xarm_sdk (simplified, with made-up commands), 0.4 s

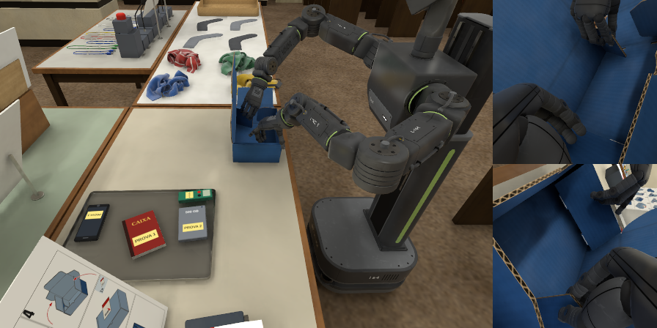R 555 -129 54, 36 -2 -93, 12 99 2, 0, tips 14 33 104, 18 43 106, 4 41 103, -10 41 100, -23 39 92. L 500 57 76, 9 -5 -99, -81 58 -10, 63, tips 11 22 98, 18 -54 105, 4 -54 105, -11 -54 104, -24 -88 85. Base. Camera 595 845 642, -2 -76 -65, -100 2 1
right.set_servo_cartesian([555.4, -129.4, 54.1, 178.6, 21.3, 172.8])
right.set_gripper_position(0)
right.move_thumb(13.9, 32.8, 103.7)
right.move_index(17.7, 43.4, 105.8)
right.move_middle(4.3, 40.5, 102.6)
right.move_ring(-10.1, 41.2, 100.4)
right.move_little(-23.1, 39.5, 91.8)
left.set_servo_cartesian([499.9, 57.1, 76.1, -174.3, 0.5, -125.9])
left.set_gripper_position(666)
left.move_thumb(11.2, 22.0, 98.1)
left.move_index(18.1, -53.6, 105.0)
left.move_middle(3.8, -53.8, 105.0)
left.move_ring(-11.0, -53.8, 103.6)
left.move_little(-23.6, -88.0, 85.5)
base.move(0.0, 0.0, 0.0)

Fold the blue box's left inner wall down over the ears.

right.set_servo_cartesian([555.9, -130.1, 42.7, 179.0, 20.8, 173.2])
right.move_thumb(17.1, 62.1, 87.3)
right.move_index(15.8, 23.4, 96.2)
right.move_middle(4.3, 36.4, 100.5)
right.move_ring(-10.1, 41.1, 100.3)
right.move_little(-23.1, 39.7, 91.9)
left.set_servo_cartesian([503.7, 65.9, 58.6, -174.4, -0.2, -145.6])
left.set_gripper_position(735)
left.move_thumb(10.3, 27.9, 92.9)
left.move_middle(4.0, -53.4, 105.1)
left.move_ring(-9.9, -57.4, 100.7)
left.move_little(-23.6, -87.9, 85.9)
